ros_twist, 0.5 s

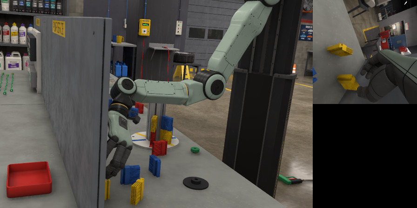R 706 -209 100, 49 -25 -84, 46 89 0, 33, tips 20 30 148, 31 82 150, 8 82 150, -13 48 79. Base. Camera 1390 374 510, -83 -51 -23, -54 84 7

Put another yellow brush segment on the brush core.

twist: {linear: {x: 0.000, y: 0.000, z: -0.034}, angular: {x: 0.00, y: 0.00, z: -0.03}}
gripper: {position: 0.032}
thumb: {thumb_x: 0.000, thumb_y: 0.000, thumb_z: 0.000}
index: {index_x: 0.000, index_y: 0.000, index_z: 0.000}
middle: {middle_x: 0.000, middle_y: 0.000, middle_z: 0.000}
ring: {ring_x: 0.000, ring_y: 0.000, ring_z: 0.000}
cmd_vel: {linear: {x: 0.000, y: 0.000}, angular: {z: 0.000}}
